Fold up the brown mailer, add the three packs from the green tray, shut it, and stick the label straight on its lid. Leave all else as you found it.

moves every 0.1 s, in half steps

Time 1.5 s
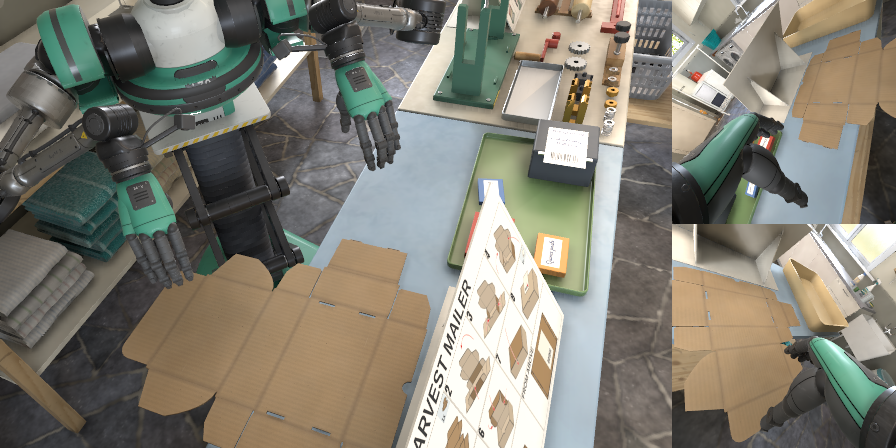C546 R421659391500600499540499408096t515488623i521606624m504606625r487607622l472604602e334646420 L500648437500600500458500591096t515512623i521394624m504394625r488393622l472396602e535636522

hold
E509501
E530504
E562508
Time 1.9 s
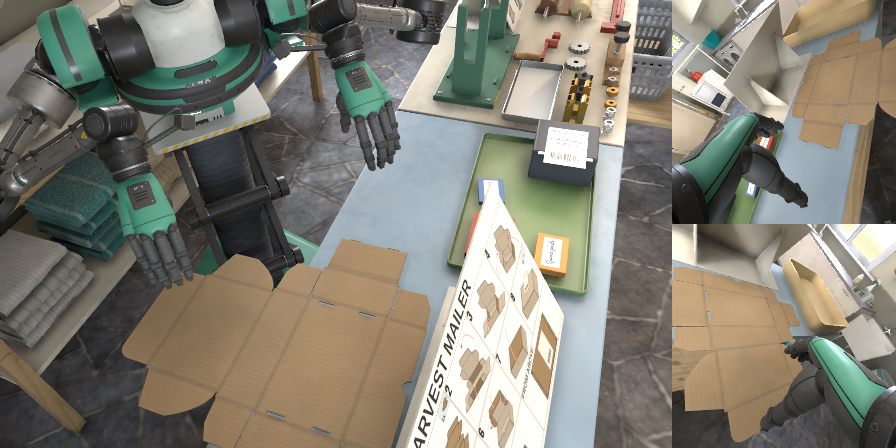C546 R421659391500600499540499408096t515488623i521606624m504606625r487607622l472604602e334646420 L500648437500600500458500591096t515512623i521394624m504394625r488393622l472396602e535636522

E594512
E622515
E639517
E645518
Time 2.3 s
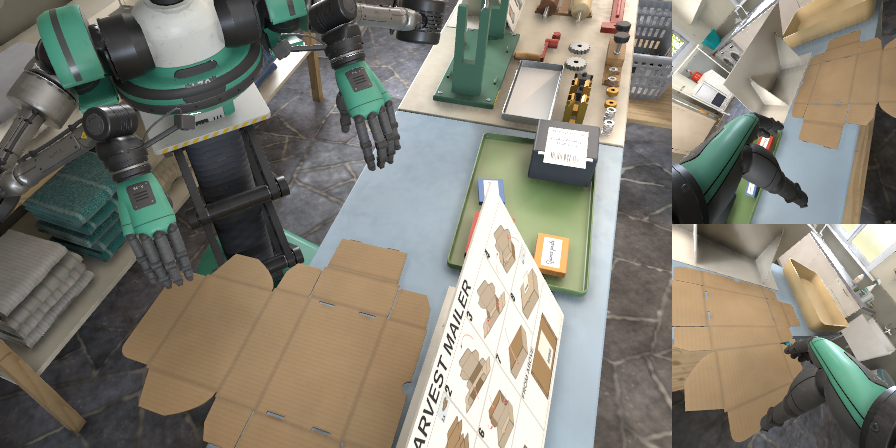C546 R421659391500600499540499408096t515488623i521606624m504606625r487607622l472604602e334646420 L500648437500600500458500591096t515512623i521394624m504394625r488393622l472396602e535636522

E638518
E619515
E590512
E555507
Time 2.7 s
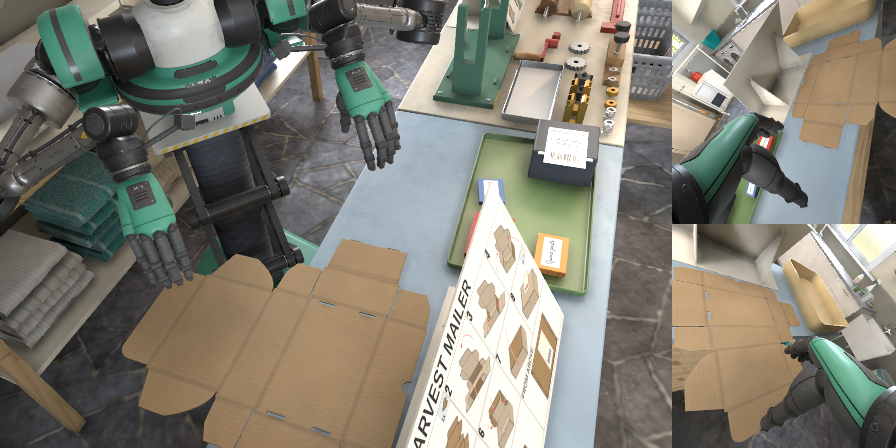C546 R421659391500600499540499408096t515488623i521606624m504606625r487607622l472604602e334646420 L500648437500600500458500591096t515512623i521394624m504394625r488393622l472396602e535636522

hold
hold
hold
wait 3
R500498500 L500498500
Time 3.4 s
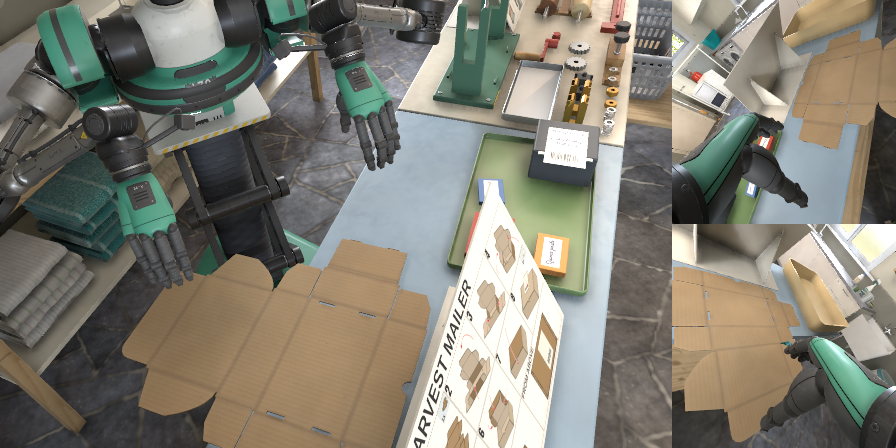C546 R421659391500600499540499408096t515488623i521606624m504606625r487607622l472604602e334646420 L500648437500600500459500591096t515512623i521394624m504394625r488393622l472396602e535636522

R500490500e504500504 L500490502e498498498
R500474502e509494507 L498474502e494492496
R498460504498500500500e509482513 L498460502498500500500e490480499
R498450502e511472513 L500450502e490472497
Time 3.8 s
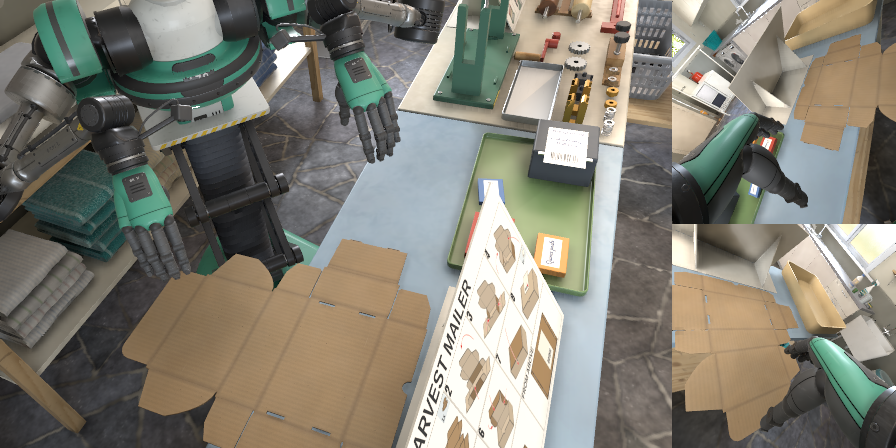C546 R421654391500600499540499408096t515488623i521606624m504606625r487607622l472604602e335645422 L499642437500600500459500591096t515512623i521394624m504394625r488393622l472396602e534634521

R500446502e513470511 L500446502e489468493
R500452500e511470511 L500454500e490468495
R502458498e507468512 L500458498e490466499
R500462500e505468512 L500460500e490466499
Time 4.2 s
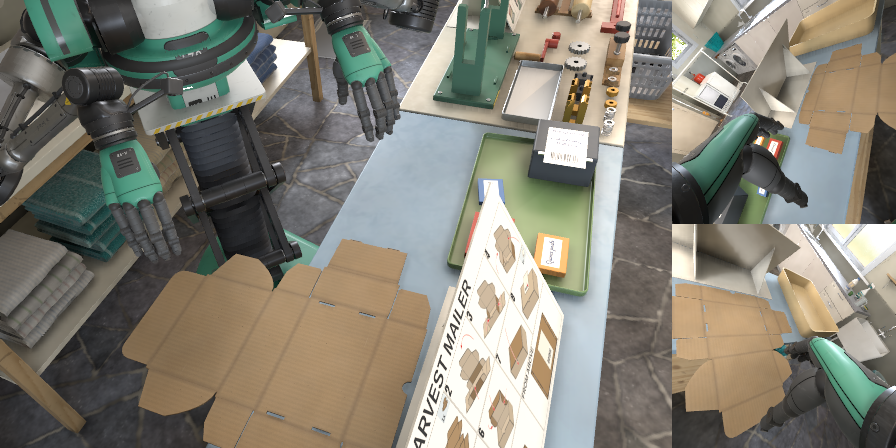C546 R421643391500600499540499408096t515488623i521606624m504606625r487607622l472604602e338637424 L499631437500600499459501591096t515512623i521394624m504394625r488393622l472396602e531627520

R500462500e505470512 L500460500e492468499
R500464500e507472512 L500464500e492470499
R500464500e509474511 L500464500e490472499
R500472500e507476514 L500472500e490474501
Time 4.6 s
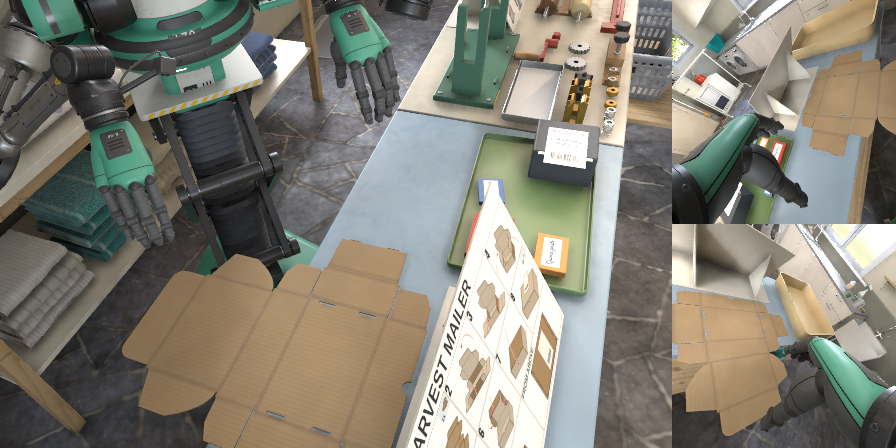C546 R421634391500600499540499408096t515488623i521606624m504606625r487607622l472604602e339631426 L499623437500600500459500591096t515512623i521394624m504394625r488393622l472396602e529620520

R502486500502500500500e505488514 L502486498e490486503
Re505500510 L500500498502500500500
R500502500 L500502500
hold
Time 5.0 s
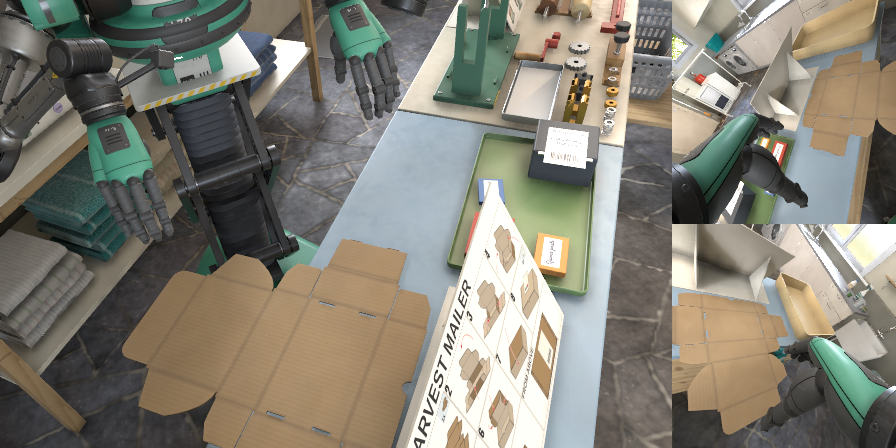C546 R421633391500600500540500408096t515488623i521606624m504606625r487607622l472604602e340630429 L499622437500600500459500591096t515512623i521394624m504394625r488393622l472396602e528618520

hold
hold
B499499503
B498495511
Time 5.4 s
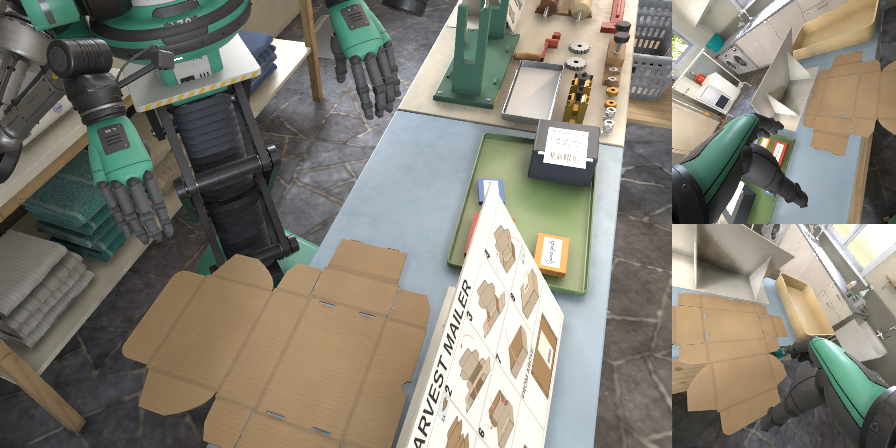C546 R422633391500600500540500408096t515488623i521606624m504606625r487607622l472604602e340630428 L500622437500600500458500591096t515512623i521394624m504394625r488393622l472396602e528618521

B496490523
B494485534
B492481544
B491476553
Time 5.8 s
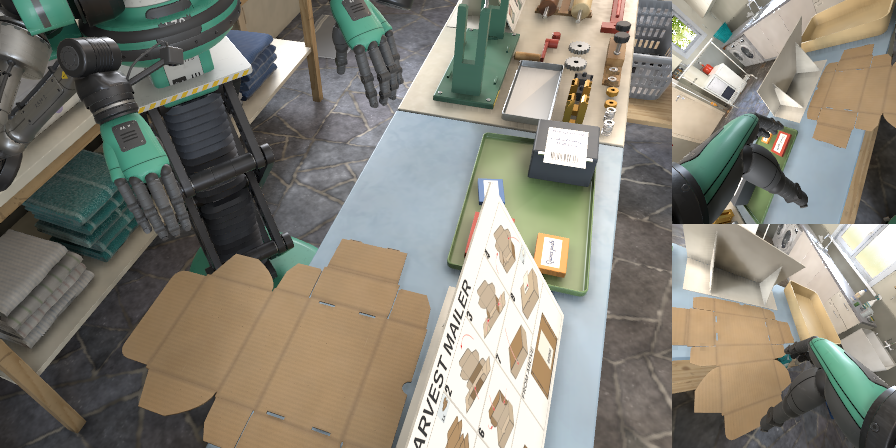C546 R428633393500600500549500413096t515488623i521606624m504606625r487607622l472604602e343630422 L501622446500600500450500586096t515512623i521394624m504394625r488393622l472396602e521618532

B489473561
B488470568
B488468573
B488466577
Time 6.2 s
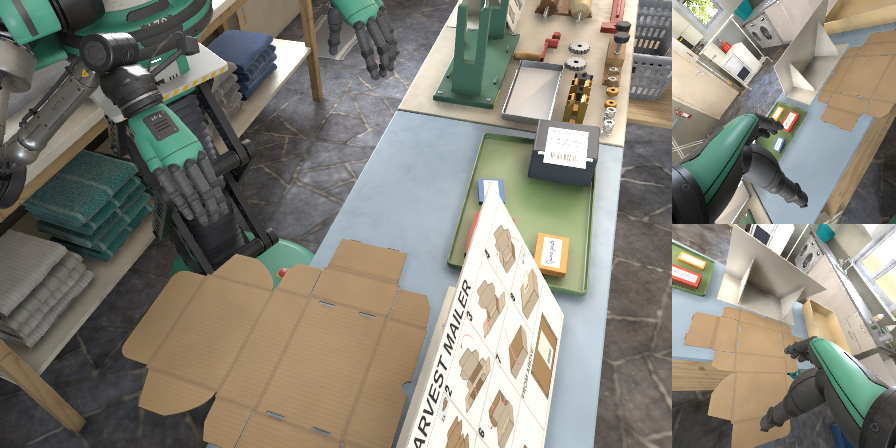C546 R438633398500600500566500425096t515488623i521606624m504606625r487607622l472604602e350630409 L499621465500600500433500574096t515512623i521394624m504394625r488393622l472396602e501618554

B488466578
B487466577
B487467575
B488468572
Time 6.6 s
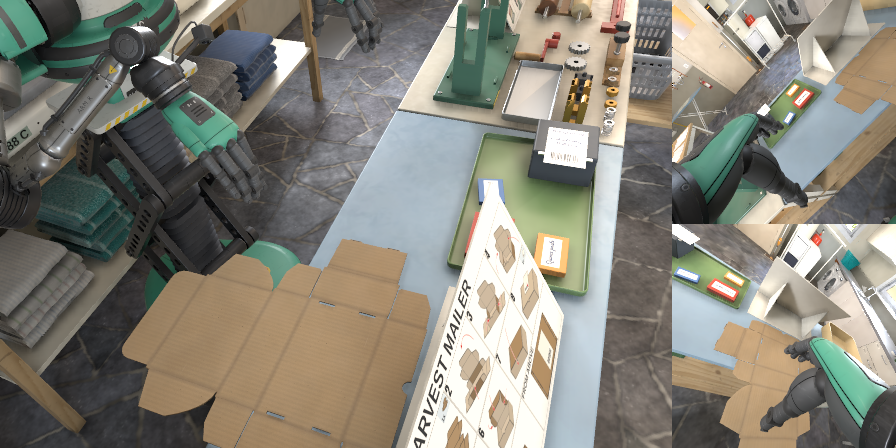C546 R450633407500600500581500442096t515488623i521606624m504606625r487607622l472604602e361630397 L493621486500600500418500557096t515512623i521394624m504394625r488393622l472396602e475618573

B489471566
B490474559
B492478551
B493482541
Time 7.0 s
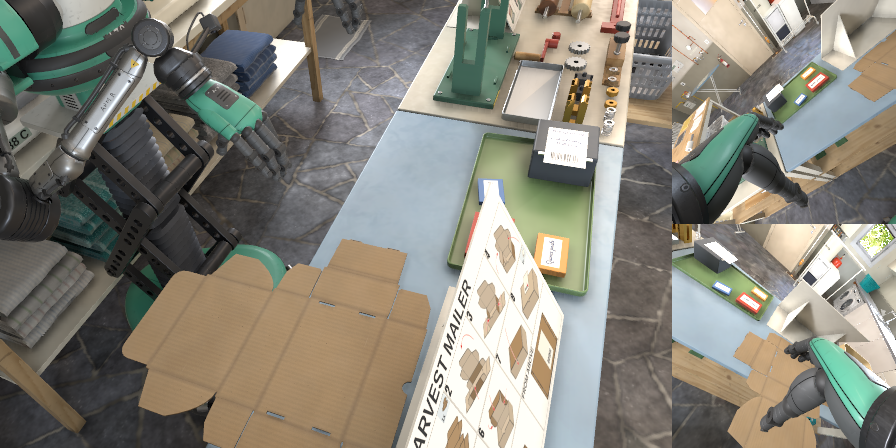C546 R457633415500600500591500458096t515488623i521606624m504606625r487607622l472604602e372630390 L485621501500600500409500541096t515512623i521394624m504394625r488393622l472396602e451618583

B494487530
B496492519
hold
hold
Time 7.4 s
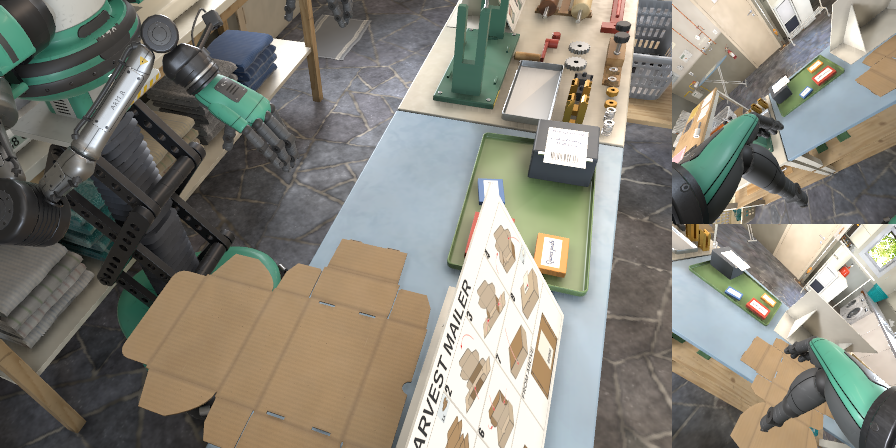C546 R459633419501600500593500464096t515488623i521606624m504606625r487607622l472604602e375630388 L482621506500600500406500535096t515512623i521394624m504394625r488393622l472396602e443618586

hold
hold
hold
hold
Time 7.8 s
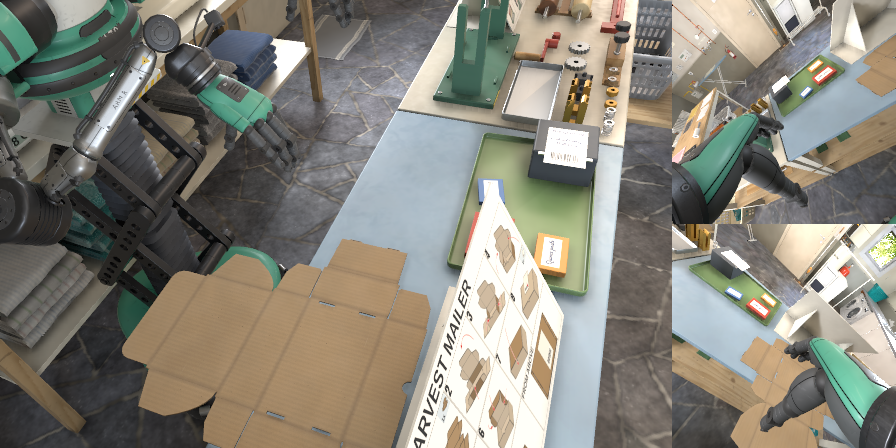C546 R459633419500600500593500463096t515488623i521606624m504606625r487607622l472604602e375630388 L482622506500600500406500535096t515512623i521394624m504394625r488393622l472396602e443618586

hold
hold
E498500
E485502
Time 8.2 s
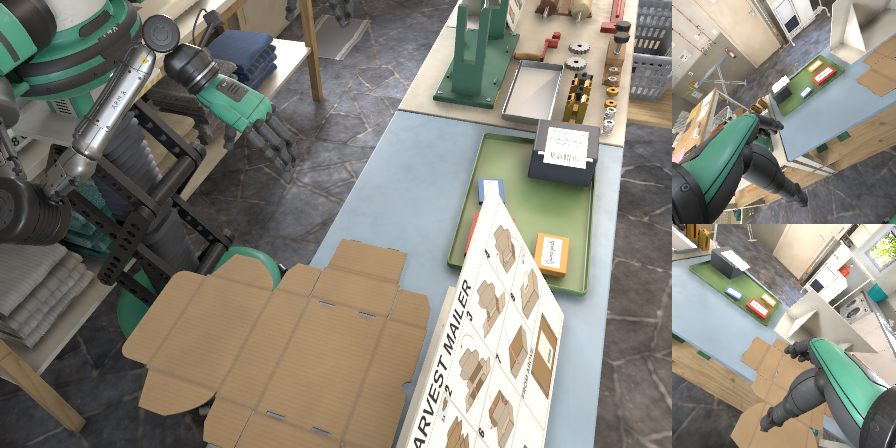C546 R459633419500600500593500463096t515488623i521606624m504606625r487607622l472604602e375630388 L482621506500600500406500535096t515512623i521394624m504394625r488393622l472396602e443618586

E460506
E428511
E396515
E371519
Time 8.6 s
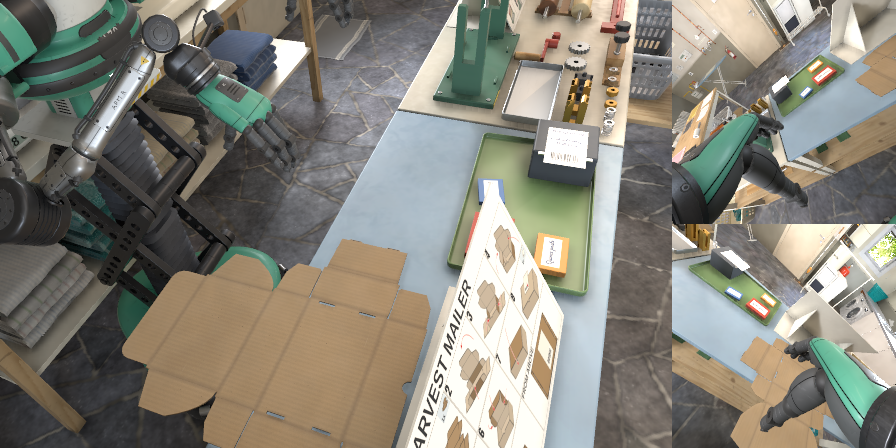C546 R459633419500600500593500463096t515488623i521606624m504606625r487607622l472604602e375630388 L482621506500600500406500535096t515512623i521394624m504394625r488393622l472396602e443618586

E354521
E348522
E352521
E366519
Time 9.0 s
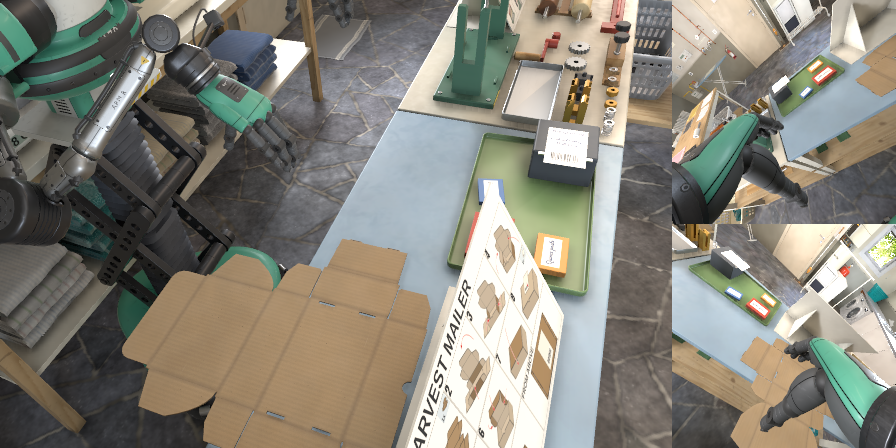C546 R459633419500600500593500463096t515488623i521606624m504606625r487607622l472604602e375630388 L482621506500600500406500535096t515512623i521394624m504394625r488393622l472396602e443618586

E390516
E422512
E456507
hold
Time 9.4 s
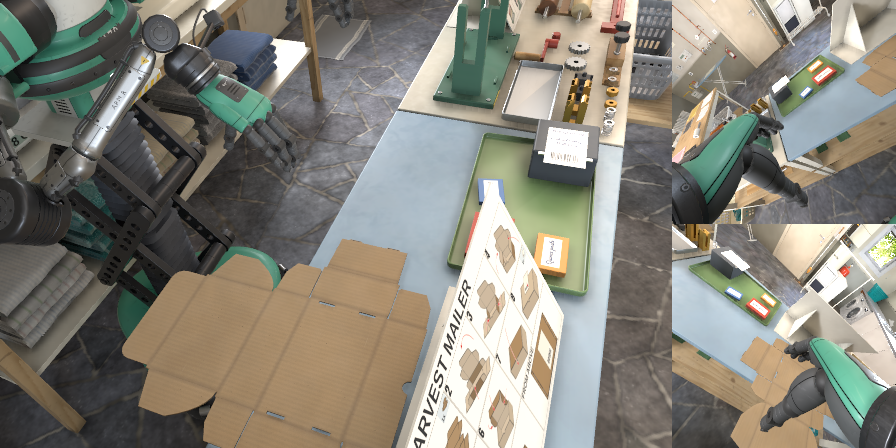C546 R459633419500600500593500463096t515488623i521606624m504606625r487607622l472604602e375630388 L482621506500600500406500535096t515512623i521394624m504394625r488393622l472396602e443618586

hold
hold
hold
hold
hold
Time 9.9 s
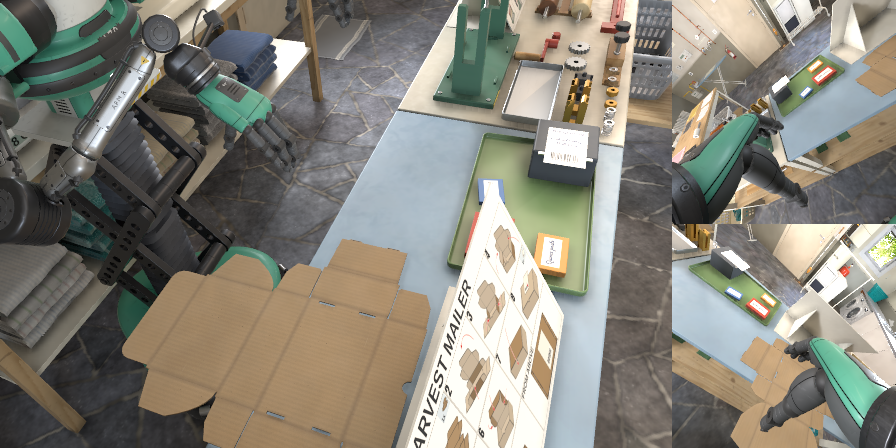C546 R459633419500600500593500463096t515488623i521606624m504606625r487607622l472604602e375630388 L482621506500600500406500535096t515512623i521394624m504394625r488393622l472396602e443618586

R484516501490488507500t500504501i500497501m500496500r500496500l500497502 L500528510496492512500t500497501i500503501m500504500r500504500l500503502
R467534506482478513500t500509501i500491501m500491500r500491500l500493504 L501556519491482526500t500491501i500509501m500509500r500510500l500507504
R463540506479474515500t500511501i500489501m500488500r500488500l500491504 L500564522489480530500t500488501i500511501m500512500r500512500l500509505
R463536506478474513500t500513500i500488500m500488500r500488500l501491504 L499562520489480530500t500488500i500512500m500512500r500512500l501509504
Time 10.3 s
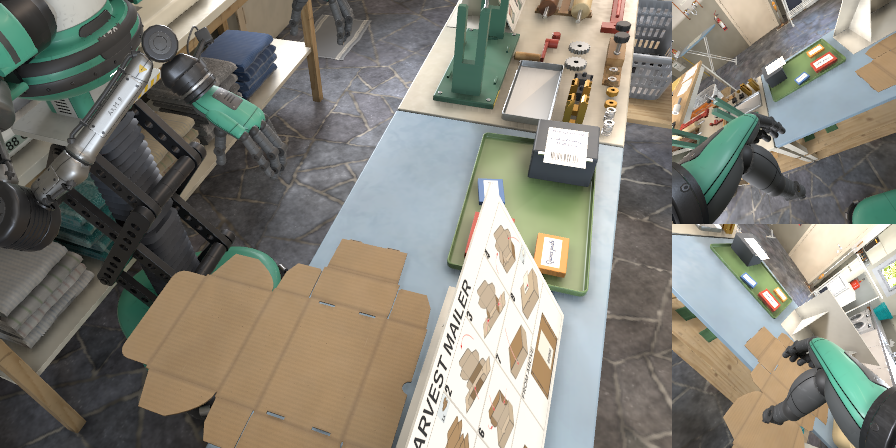C546 R453639419494599489597503476086t515496624i521597626m504598625r488598622l472598606e372630386 L482631509485599494404487526086t515504625i521403626m504402625r488402622l472402606e440621589

R463534504478474513500t500512500i500489500m500488500r500488500l501492503 L499560520489478530500t500489500i500511500m500512500r500512500l501510504
R465536502477474516500t500512500i500489500m500488500r500488500l500491502 L499558516491480529500t500488500i500511500m500512500r500512500l500509502
R467536501477474516500t500513500i500489500m500488500r500488500l500491501 L498554514491480529500t500497500i500501500m500503500r500505500l500505501
R467532501479474515500t500505500i500490500m500490500r500494500l500493500 L499552513491480529500t500489500i500504500m500502500r500504500l500505500
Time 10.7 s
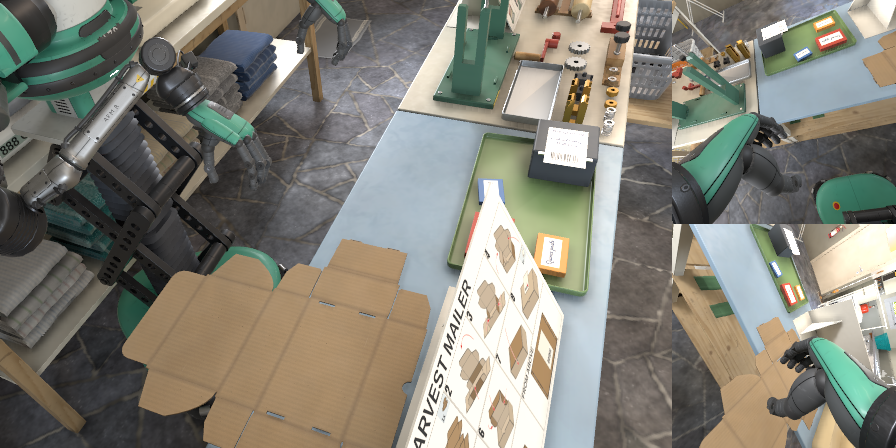C546 R445646419487594469599512494057t515511624i521583626m504583625r488583622l473586609e367629384 L481644512465592483406467513061t515491624i521415626m504415625r488416622l473413609e435625592

R467530499479474515500t500503500i500495500m500495500r500495500l500494500 L501550512491480529500t500499500i500502500m500502500l500501500
R468530500479474515500t500503500i500497500m500497500r500497500l500495500 L500548510488480528500t500496500i500504500m500505500r500504500l500504500
R470530499479474515500r500497500 L501546509488478528500t500499500i500504500m500505500
R470528499479474515500t500502500i500497500 L503542508491480529500t500489499i500505500m500502500
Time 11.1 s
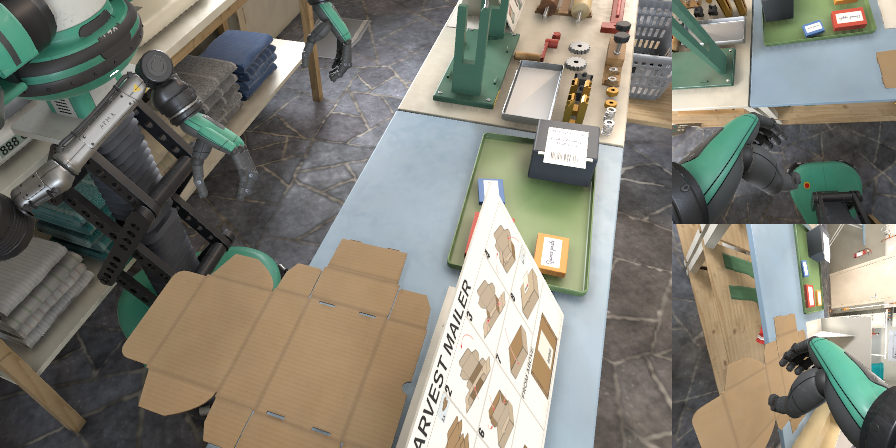C546 R438654418485585449596525513046t515516624i521577626m504577625r488577622l473579609e364628382 L480655514449579467416446501052t515487624i521419626m504419625r488419622l473418609e431629594

R470528499479474515500t500509499i500494499m500497499 L503540505491480529500t501475496i500513499m500505499
R473526500479476515500t500501500i500500499m500499500 L503538505491480529500t500498500i500502500m500502500
R474524498479474515500i500502500 L506536505491480529500t500509501i500498500m500501500
R476524497479474515500m500501500 L508534504489480530500i500494500
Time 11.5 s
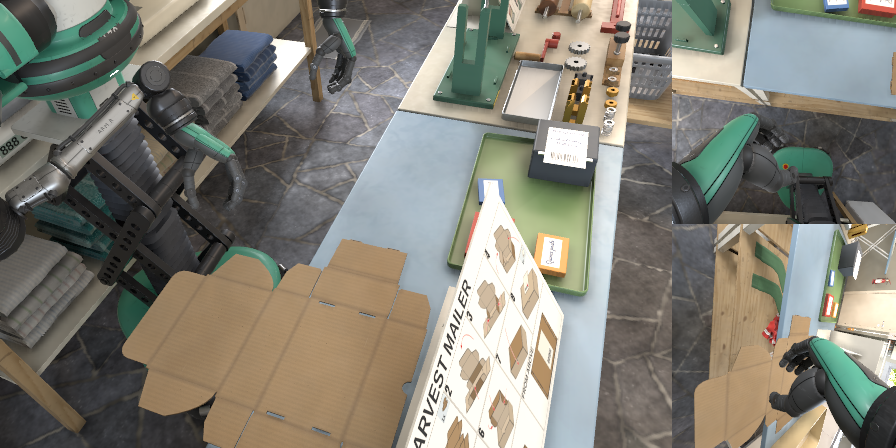C546 R432659417488573433589539526042t515519624i521576625m504576625r488577622l473579609e362628381 L481663514439563452431428495045t515482624i521422625m504422625r488420622l473418609e430632592

R477524499479474515500m500501500 L510532503489480530500m500499500
R478522500479474515500 L511530502491480529500
R478520500478474513500 L514528500491480529500
R480520499478474513500 L517526500491478529500
